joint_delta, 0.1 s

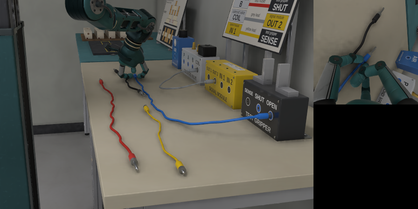R joints -41 1 83 30 -90 4, 295 321 838, 21 63 -75, 85 26 45, 21, tips 0 -15 144, -19 -11 99, -17 10 153. Torso joints 811. Base. Camera 65 -1067 1145, 21 93 -29, 98 -22 1

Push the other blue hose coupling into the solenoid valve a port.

R499501492498509498501t500499502i500500500m501499500 B500500500
